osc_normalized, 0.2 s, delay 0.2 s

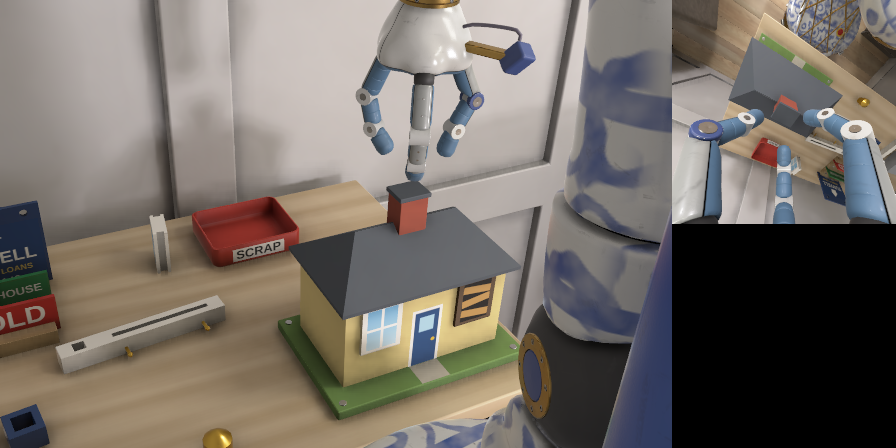R 408 -128 241, 1 0 -100, 13 99 0, 51, tips 0 -34 147, 29 17 147, -29 16 147. Camera -135 331 597, 70 -47 -53, -55 -84 2

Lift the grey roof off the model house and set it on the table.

[0.000, -0.006, -0.151, 0.000, 0.000, 0.000, 0.38, 0.000, 0.034, 0.000, -0.031, -0.022, -0.001, 0.031, -0.016, -0.001]
